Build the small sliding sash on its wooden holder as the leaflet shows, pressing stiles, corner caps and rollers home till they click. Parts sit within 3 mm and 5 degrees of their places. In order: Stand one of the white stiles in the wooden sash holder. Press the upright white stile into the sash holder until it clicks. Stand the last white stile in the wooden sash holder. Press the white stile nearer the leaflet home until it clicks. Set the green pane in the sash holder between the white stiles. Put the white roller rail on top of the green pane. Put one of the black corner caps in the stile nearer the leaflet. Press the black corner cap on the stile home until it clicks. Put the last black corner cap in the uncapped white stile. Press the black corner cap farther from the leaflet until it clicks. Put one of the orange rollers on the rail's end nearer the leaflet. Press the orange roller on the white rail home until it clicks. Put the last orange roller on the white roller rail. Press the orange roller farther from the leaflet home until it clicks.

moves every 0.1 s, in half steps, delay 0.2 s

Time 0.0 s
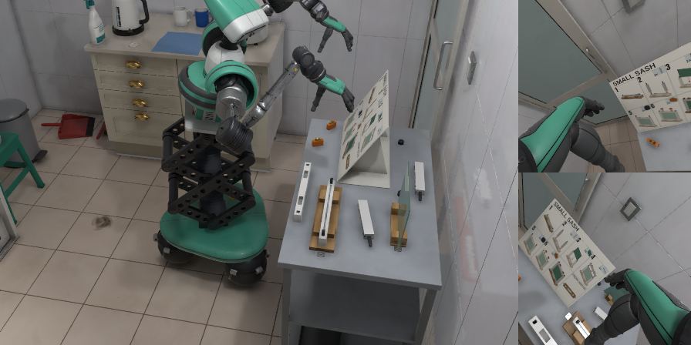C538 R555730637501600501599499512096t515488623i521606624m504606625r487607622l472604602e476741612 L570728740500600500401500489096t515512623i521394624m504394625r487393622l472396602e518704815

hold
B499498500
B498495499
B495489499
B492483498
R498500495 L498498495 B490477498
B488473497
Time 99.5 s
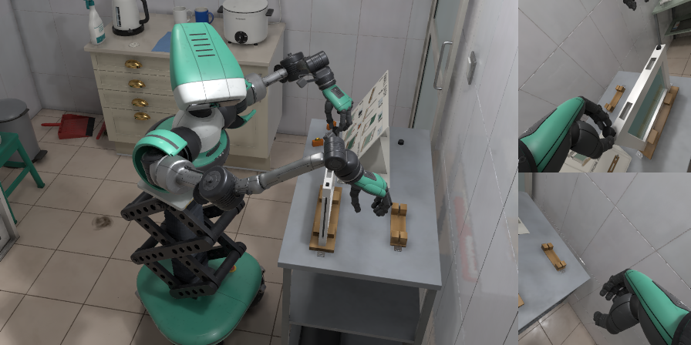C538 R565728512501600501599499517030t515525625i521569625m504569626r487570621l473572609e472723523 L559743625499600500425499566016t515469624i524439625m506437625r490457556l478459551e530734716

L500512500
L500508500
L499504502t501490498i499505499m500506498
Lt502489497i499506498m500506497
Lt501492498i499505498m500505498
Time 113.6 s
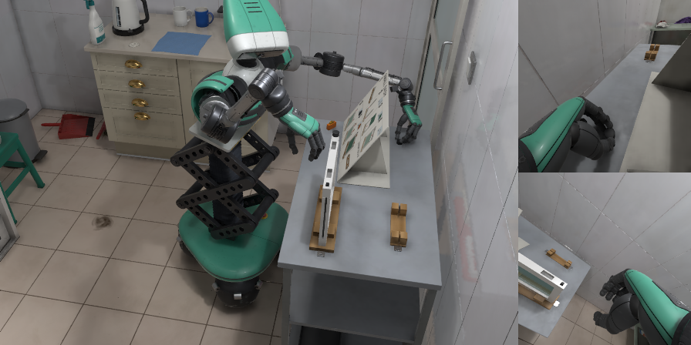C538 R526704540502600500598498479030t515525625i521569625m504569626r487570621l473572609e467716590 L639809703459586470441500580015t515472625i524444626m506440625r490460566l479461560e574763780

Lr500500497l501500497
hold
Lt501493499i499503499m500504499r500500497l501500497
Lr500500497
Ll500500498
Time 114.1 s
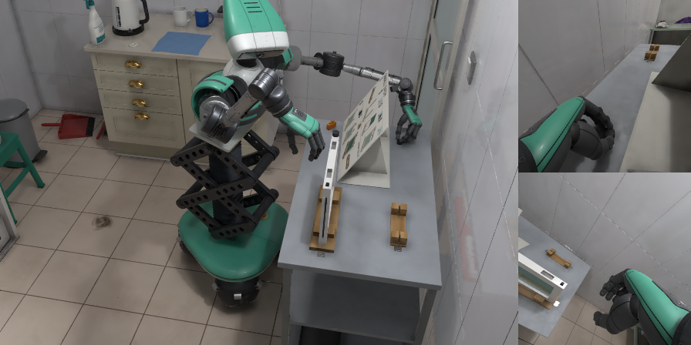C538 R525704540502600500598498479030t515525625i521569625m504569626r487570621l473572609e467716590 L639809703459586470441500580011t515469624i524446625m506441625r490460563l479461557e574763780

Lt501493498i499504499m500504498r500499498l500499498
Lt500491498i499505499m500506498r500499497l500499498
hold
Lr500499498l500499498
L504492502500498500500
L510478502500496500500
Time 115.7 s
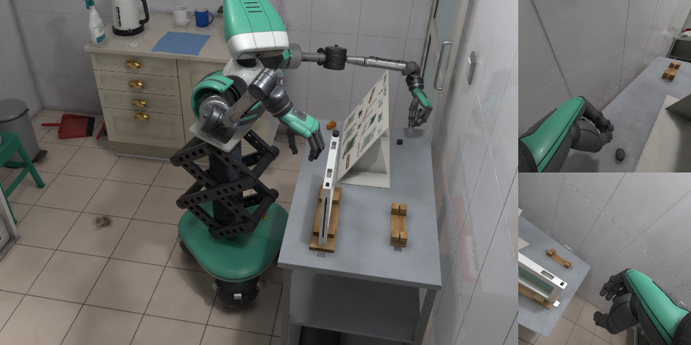C538 R526704540502600500598498479030t515525625i521569625m504569626r487570621l473572609e467716590 L648790703460584462427496568000t515460625i524450626m506449626r490460566l479461559e577755778

L488514501499530487500t500522500i502474501m500476500
L486518502499538482500t500522500i500474500m500477500
L481520503499544478500t500514499i499483498
L480520506502546477500i499492498
L480518506504546477500
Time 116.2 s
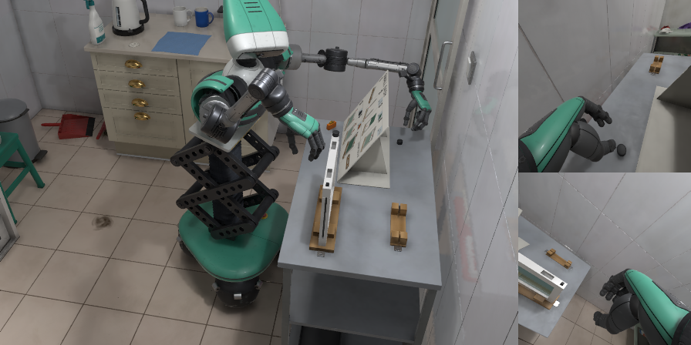C538 R526704540502600499598498479030t515525625i521569625m504569626r487570621l473572609e467716590 L645793703462588472445504584043t515482625i524426627m506424626r490460566l479461559e577757775

L482512505505546478500
L487508501506540481500i500499500
L492504499505530485500
L494502499502518490500
L497500501
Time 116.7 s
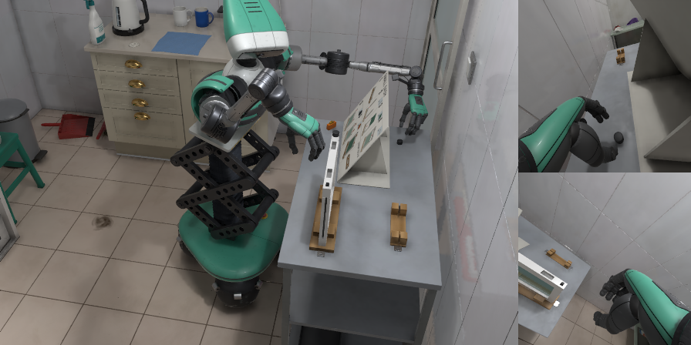C538 R526704540502600499598498479030t515525625i521569625m504569626r487570621l473572609e467716590 L642797705471595487480507598050t515486624i524421625m506421626r490460566l479461559e578757770

hold
L500498500500500500500
L500500500t500499500i500501500m500502500
L498508499t500495500i500505500m500506500
L494520499t500495500
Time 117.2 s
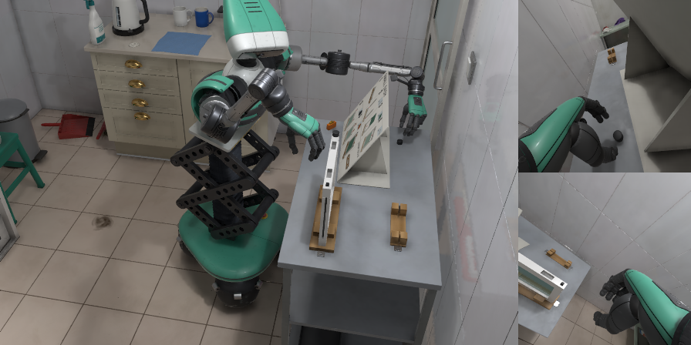C538 R526704540502600500598498479030t515525625i521569625m504569626r487570621l473572609e467716590 L641798705475596490489507599050t515486624i524421625m506421626r490460566l479461559e579757769

L492532499t500495500i500505500m500506500
L490538498t500496500i500505500m500506500
L490538498t500496500i500505500m500506500e497510507
L492532499t500496500i500505500m500506500
L495522498t500496500i500505500m500506500
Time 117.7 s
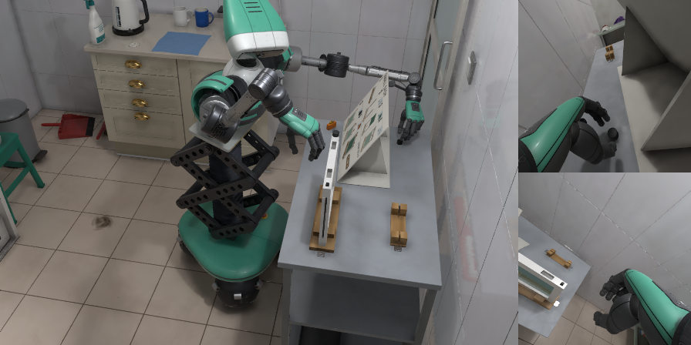C538 R526704540502600500598498479030t515525625i521569625m504569626r487570621l473572609e467716590 L639806704474596490489507599034t515479624i524429625m506431626r490460566l479461559e577760770

L495516498t500496500i500505500m500506500
Lt500496500i500505500m500506500
Lt500496500i500506500m500506500
L500498500t500495500i500506500m500506500
Lt499500500i500506500m500501499
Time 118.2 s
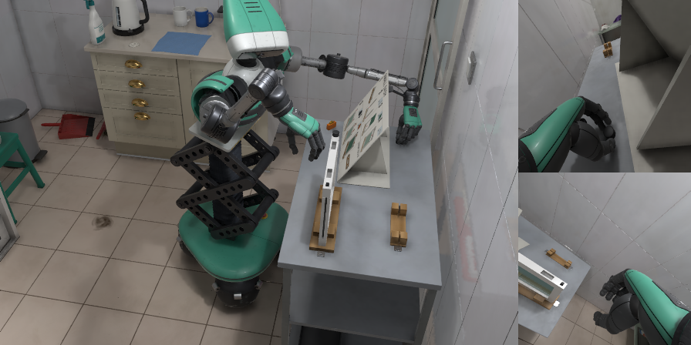C538 R526704540502600500598498479030t515525625i521569625m504569626r487570621l473572609e467716590 L638810704474596490488507599020t515473624i524437626m506440626r490460566l479461559e577761771

Lt500498500i499501500m500502499
Lt501492498i499502499m500504498r500500499l500500499
Lt501488497i499503498m500505498r500500497l501500497
Li499504498
Li499506498m499506498r500500497l501499497
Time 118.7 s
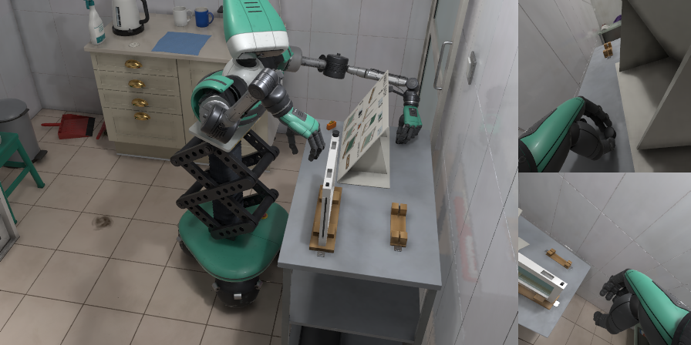C538 R526704540502600500598498479030t515525625i521569625m504569626r487570621l473572609e467716590 L638810704475596490488507599017t515472625i524440626m507442626r490460566l479461559e577761771

Lt501490498r500500497l501500497
Lt501489498r500500497l500500498
L500490500500496500500r500500497l500500498
L502478501499492502500t501488497r500500497l500500498
L506472505495480511500l500499498
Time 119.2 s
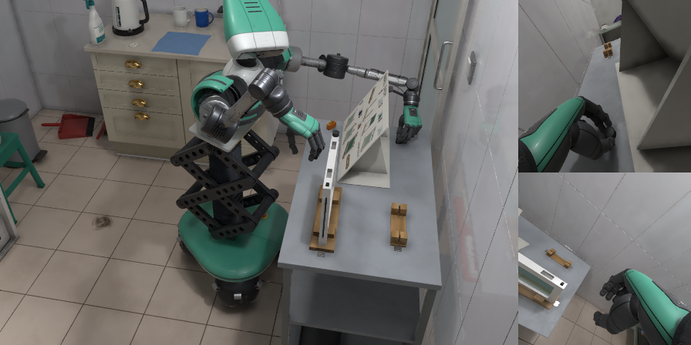C538 R526704540502600500598498479030t515525625i521569625m504569626r487570621l473572609e467716590 L638809704475596490488507599015t515472625i524440625m506443626r490460560l479461554e577761771

L512474508492464523500i499506498r500499498
L516480509489456530500i499507498m500506497l500499499
L517482510488456532500t500488496r499499499l500499499
L517482512487456534500r499499499
L517478510485456533500t500487496l500499499
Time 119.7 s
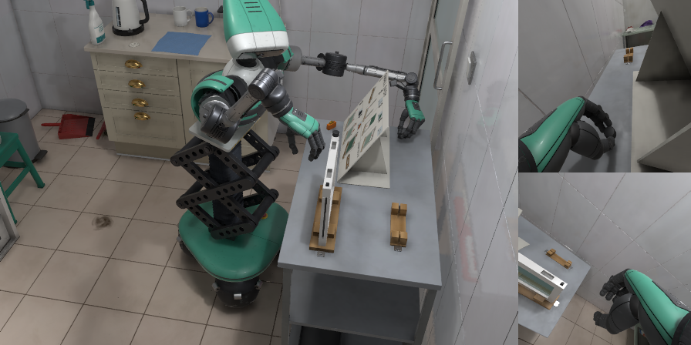C538 R526704540502600500598498479030t515525625i521569625m504569626r487570621l473572609e467716590 L641803705462588473457508590015t515471624i524440625m506443626r490459558l479459552e576761776

L517476510487456529500r500499499
L520468509490456526500r500499499
L525456509501464512500t501486497r500499499e493476534
L528440506515474491500r500499499
L526436501526488472500
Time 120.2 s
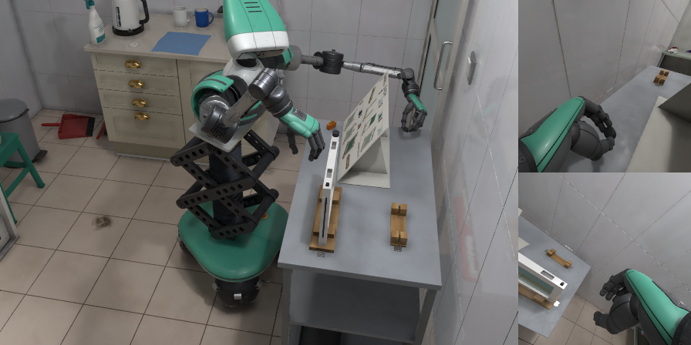C538 R526704540502600500598498479030t515525625i521569625m504569626r487570621l473572609e467716590 L646794706458575450425502566015t515471624i524440625m506443626r490458556l478458551e573760783

L523438497532500464500
L524434495534500463500
L527424493532496468500
L531412490521494479500
L533402484509494489500
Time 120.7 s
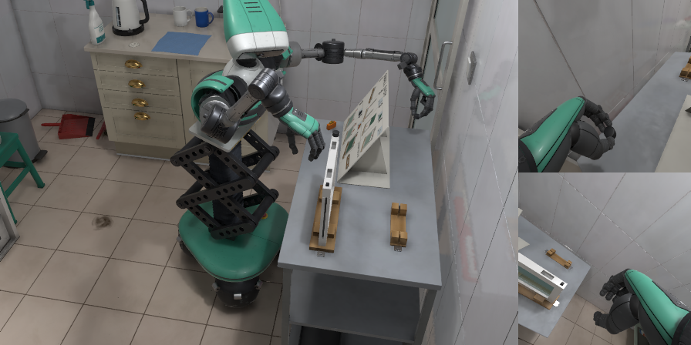C538 R526704540502600499598498479030t515525625i521569625m504569626r487570621l473572609e467716590 L653780707482593469422506562015t515471625i524440625m506443626r490457556l478458551e575752785

L529398476
L521398468500498500500e518440431
L511400457
L498404446
L480416432
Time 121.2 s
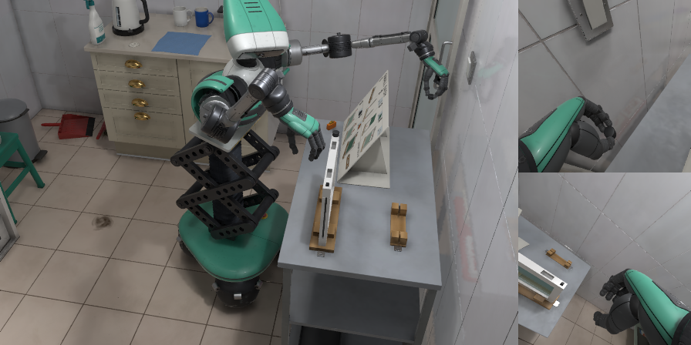C538 R526704540502600499598498479030t515525625i521569625m504569626r487570621l473572609e467716590 L661751700489596475420507560015t515471625i524440625m506443626r490457556l478458551e580735768

L467428423
L453448420
L444468420
L445486433e501494492
L451498449e501498503
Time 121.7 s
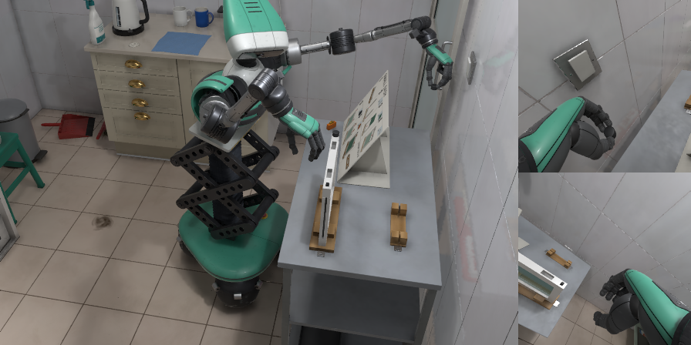C538 R525704540502600500598498479030t515525625i521569625m504569626r487570621l473572609e467716590 L652735680490596475420507560015t515471625i524440625m506443626r490457556l478458551e580727755

L468502473
L485498489
hold
hold
hold
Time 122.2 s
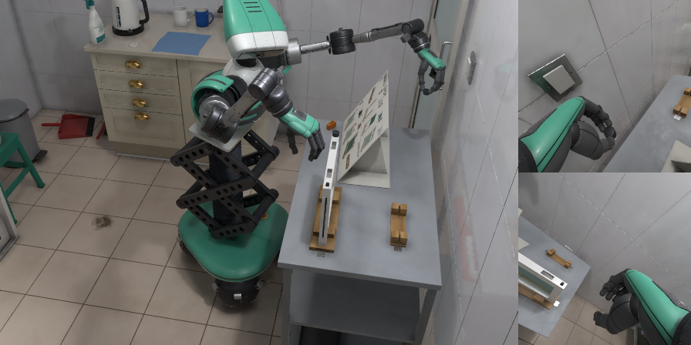C538 R525704540502600499598498479030t515525625i521569625m504569626r487570621l473572609e467716590 L645734672490596475420507560015t515471625i524440625m506443626r490457556l478458551e580727756

hold
hold
B499496498
B496490496
B494483493
B492476490
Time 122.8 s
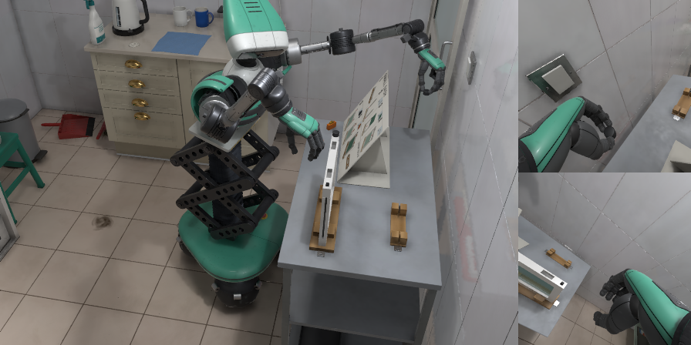C538 R525704540501600499598498479030t515525625i521569625m504569626r487570621l473572609e467716590 L645735672489596475420507560015t515471625i524440625m506443626r490457556l478458551e579727755

B490470488
B488465486
B486461484
B485457482
B483454480
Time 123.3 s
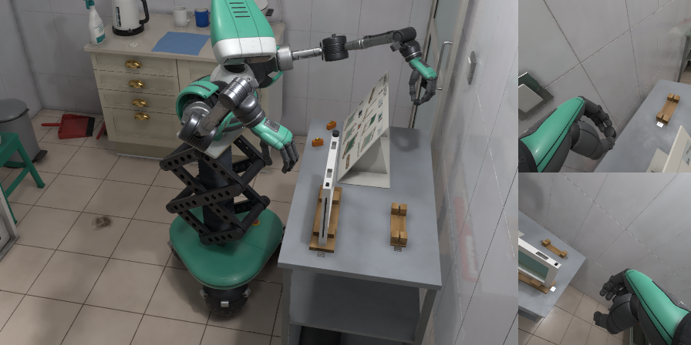C538 R505704526501600499597498475030t515525625i521569625m504569626r487570621l473572609e452716580 L631735653488596475423507563015t515471625i524440625m506443626r490457556l478458551e571727741

B482451479
L498498499 B481448479
B481447478
B481447478
B482448478
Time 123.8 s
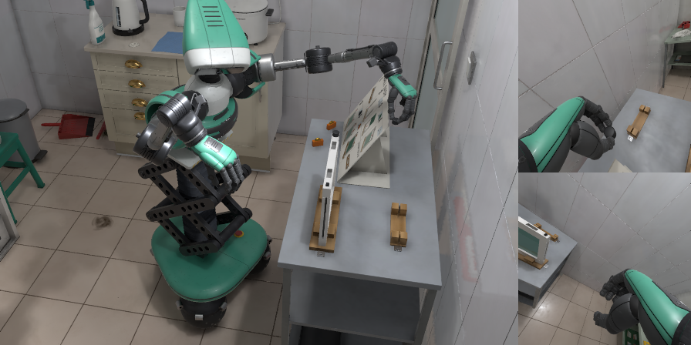C538 R467704503502600499594498467030t515525625i521569625m504569626r487570621l473572609e415716560 L602735619486596476429507570015t515471625i524440625m506443626r490457556l478458551e548727710

Lt502486496i498508498m500506498 B482449479
B483451479
B483454481
B485458482
B487462484
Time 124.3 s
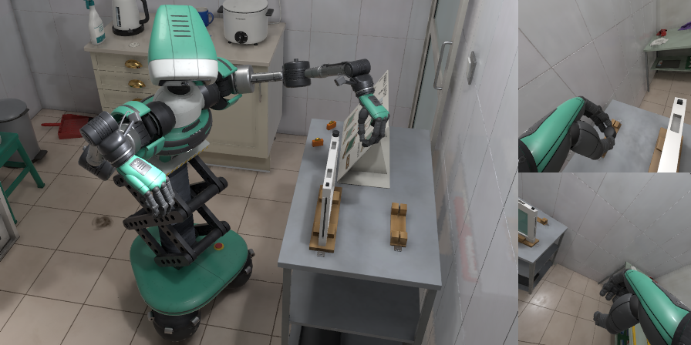C538 R429705484502600499591498459030t515525625i521569625m504569626r487570621l473572609e382716545 L573734589485596478434507575015t516471624i523440626m506442626r490457556l478458551e526727684

B489467486
B490472489
B492478491
B495485493
B497492496
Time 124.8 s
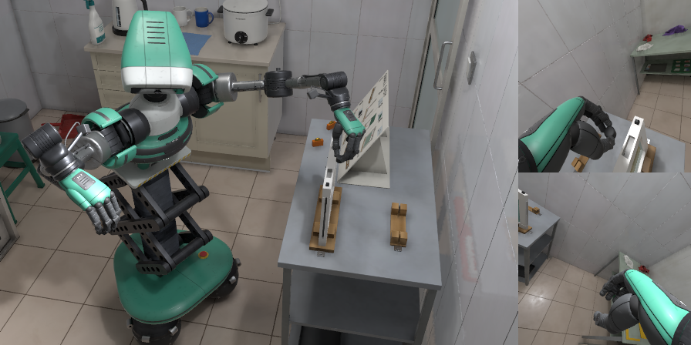C538 R405705474502600499589498455030t515525625i521569625m504569626r487570621l473572609e361716537 L554734572484596479438507578015t516471624i523440626m506442626r490457556l478458551e512727669

hold
hold
hold
hold
hold
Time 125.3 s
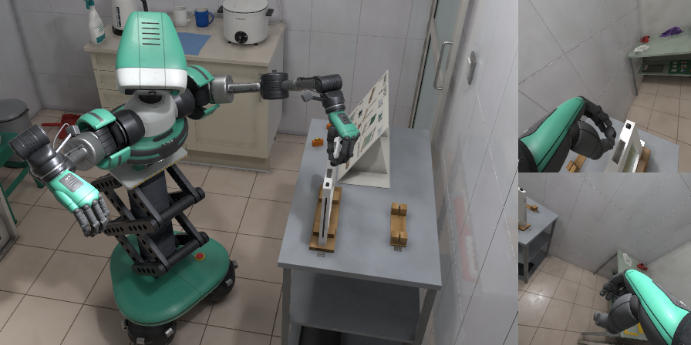C538 R402704474501600499589498454030t515525625i521569625m504569626r487570621l473572609e359716536 L552735570483596478438507578015t516471624i523440626m506442626r490457556l478458551e510727667

hold
hold
hold
L491506487500496500500
L481514469501490498500
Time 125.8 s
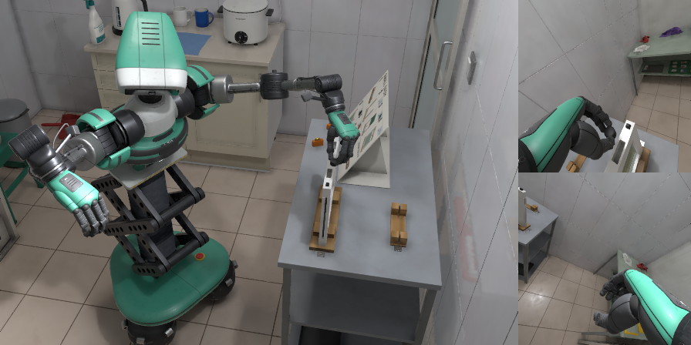C538 R402704473501600499589498454030t515525625i521569625m504569626r487570621l473572609e358716536 L552735570483596478438507579015t516471624i523440626m506442626r490457556l478458551e510727667

L474522460503484499500t500487496i499508497
L472524459503480499500
L477522468500480500500
L487518481497484501500
L494510493
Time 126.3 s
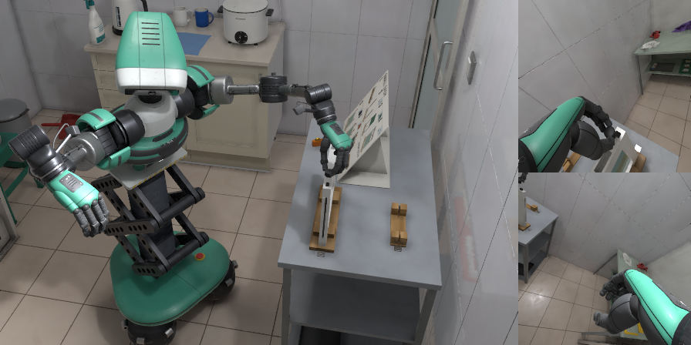C538 R402704473501600499589498454030t515525625i521569625m504569626r487570621l473572609e358716536 L546740561487597478428506569015t515471624i524440626m506442626r490457556l478458551e509728663

L498504499498496499500
hold
L500500500500500500500
hold
hold
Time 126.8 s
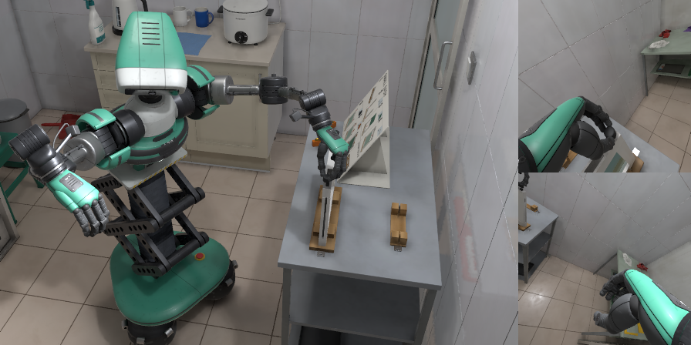C538 R402704473501600499589498454030t515525625i521569625m504569626r487570621l473572609e358716536 L546741560488596476425507566015t515471624i524440626m506442626r490457556l478458551e509729663

hold
L501504503
L501508503
L501510503503500499500
L499510502
L499510502
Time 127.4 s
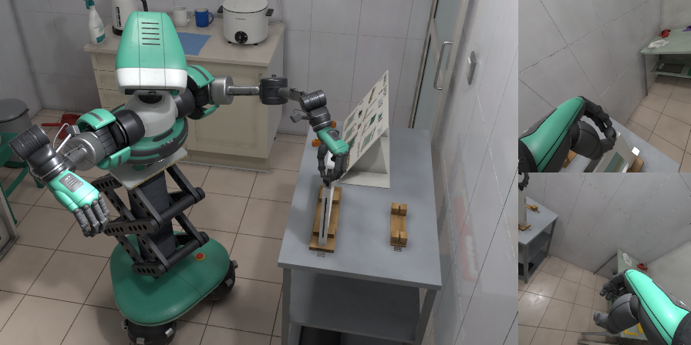C538 R402704473501600499589498454030t515525625i521569625m504569626r487570621l473572609e358716536 L546743560488596476425507566015t515471624i524440626m506442626r490457556l478458551e509730663

L499512502
L499512502
L500498500
hold
hold
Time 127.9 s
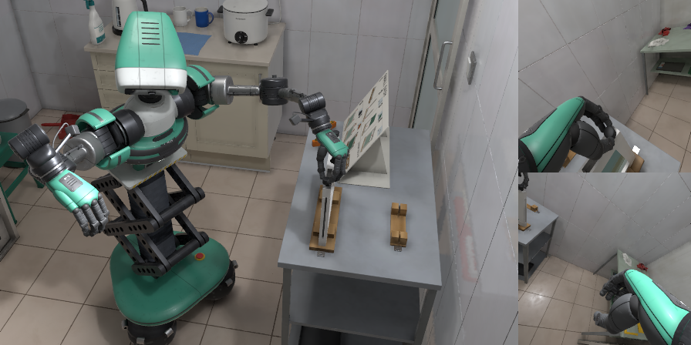C538 R402704473501600499589498454030t515525625i521569625m504569626r487570621l473572609e358716536 L546744560488597477425507566015t514471624i524440626m506443626r490457556l478458551e510730664

hold
Lt502486496
hold
hold
L503502499
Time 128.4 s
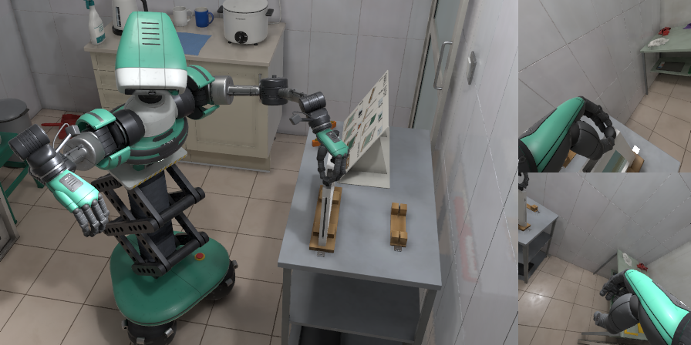C538 R402704473501600499589498454030t515525625i521569625m504569626r487570621l473572609e358716536 L546744560488597477425507566015t515471624i524440626m506443626r490457556l478458551e510730664

L505502498
L504504500
L500502504498500499500
L496500505
L494502504
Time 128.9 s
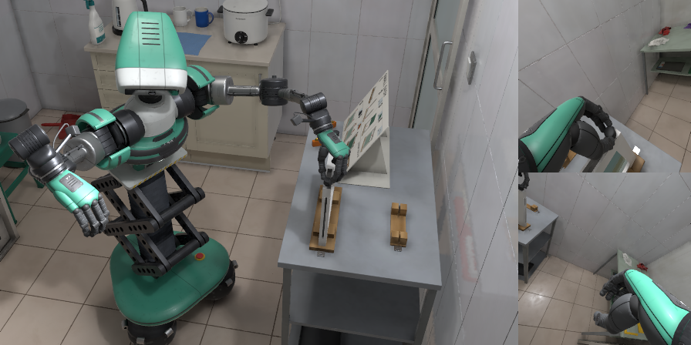C538 R402704473501600499589498454030t515525625i521569625m504569626r487570621l473572609e358716536 L546745560488596476425507566015t515471624i524440626m506443626r490457556l478458551e510731664

L494502499
L494502495
L496502494
L500502496
L503502499
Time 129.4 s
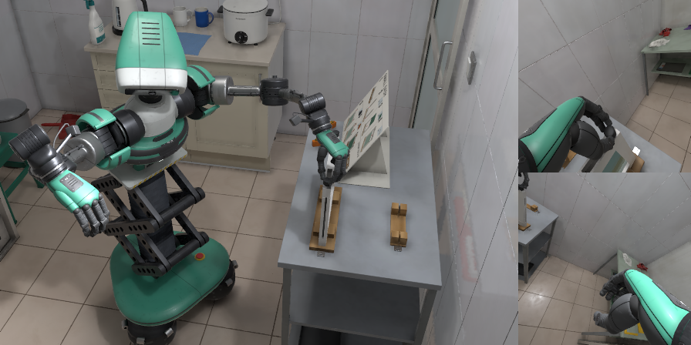C538 R402704473501600499589498454030t515525625i521569625m504569626r487570621l473572609e359716536 L546745560489596476425508566015t515471624i524439626m506442626r490457556l478458551e510731664

L505504502
L503502503
L497500503m499507496
hold
hold
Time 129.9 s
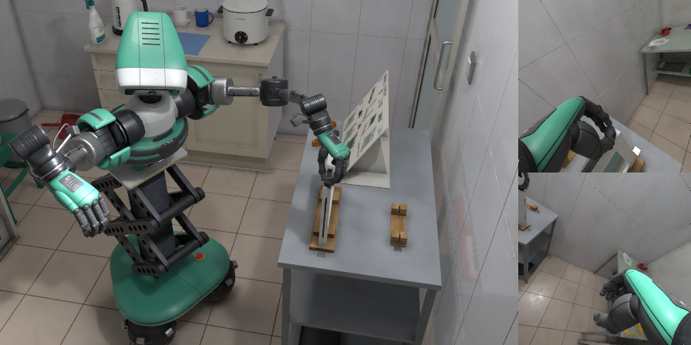C538 R402704473501600499589498454030t515525625i521569625m504569626r487570621l473572609e358716536 L546745560488596476425507566015t515470624i524440626m506442626r490457556l478458551e510731664

L497500501t502490498i499507498m500506498
L497502501t501496499i499503499m500503499
Lt500501500i500499500m500499500
Li500499500m500499500
Lt500502500i500499500m500498500
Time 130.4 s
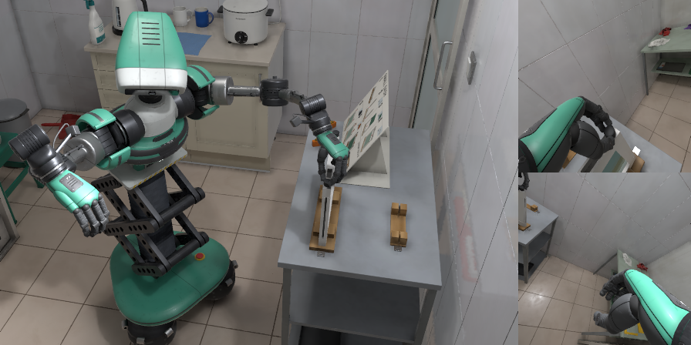C538 R402704473501600499589498454030t515525625i521569625m504569626r487570621l473572609e358716536 L546746560489596476425508566016t515471624i524439626m506442626r490457556l478458551e510731664

Lt500502500i500498500m500498500
L499494502t500504500i500495500m500495500r500500501
L499486502i499494499m500491499r500503503l500501501
L500474500t500501500i499497499m500493499r500502506l500502505
L498470499504500500500t500499500i500499500m501497499r500501504l500501504
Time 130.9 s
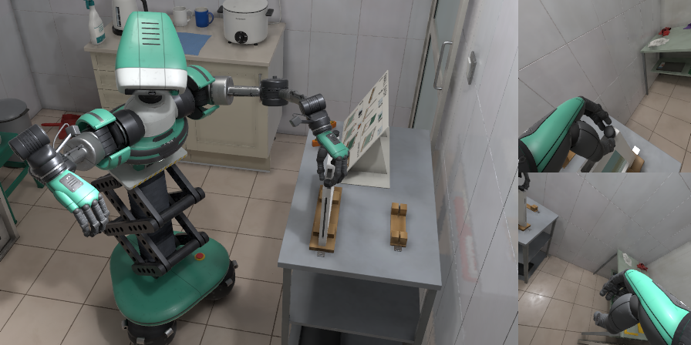C538 R402704473501600499589498454030t515525625i521569625m504569626r487570621l473572609e359716536 L546745560488596476425507566024t515475624i524434626m506436626r490458556l478459551e510731664

L491482496527500488500r500500503l501501506
L484498493546502477500r500500502
L485502493536502479500r500500502l501501504
L494500499515500491500r500500502l500500502
Lr500500502
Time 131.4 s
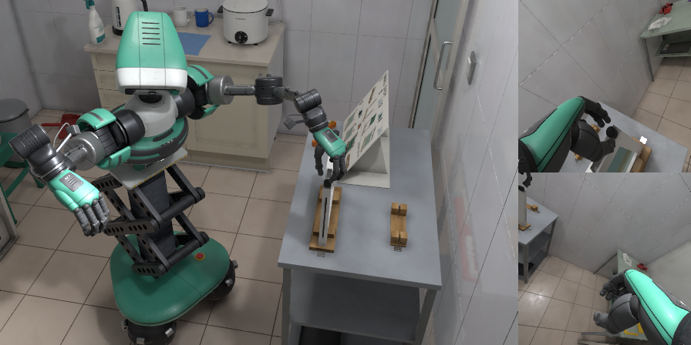C538 R402704473501600499589498454030t515525625i521569625m504569626r487570621l473572609e358716536 L544742559499600499426500568028t515474624i524432626m507432625r490460563l479461559e504724653

L503500503500500500500r500500502
Lt500498500i500504500m500503500r500500502
Lt500496500i500506500m500505500
L498500499t500496500i500506500m500505500
L500502500t500496500i500506500m500505500
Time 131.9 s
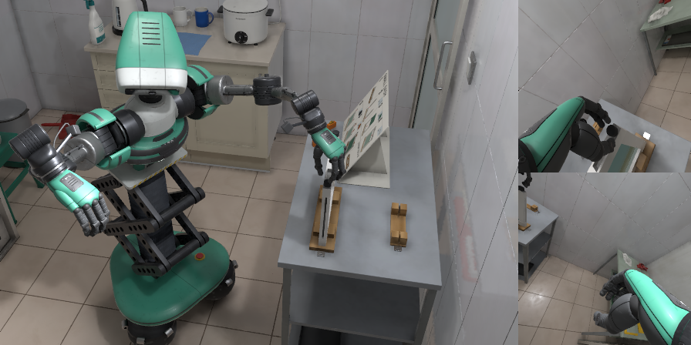C538 R402704473501600499589498454030t515525625i521569625m504569626r487570621l473572609e359716536 L544742560500600500426500567023t515472624i524435626m507434625r490460566l479461560e503723653

Lt500496500i500506500m500505500
L499502502i500507500m500505500
L499502502t500496500i500507499m500505500
L500502500t500496500i500507499m500505500
L500502500t500496500m500505500
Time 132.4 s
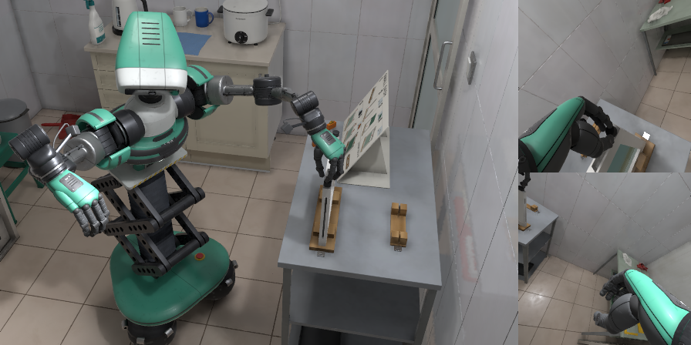C538 R402704473501600499589498454030t515525625i521569625m504569626r487570621l473572609e358716536 L544742560500600500426500567008t515467624i524445626m507442625r490460566l479461560e504724653

L500506500t500496500m500505500
L499508502t499496500m500504500
L499510502t499496500
L499516502t500496500
L500520500t500498499i499500500m500501499
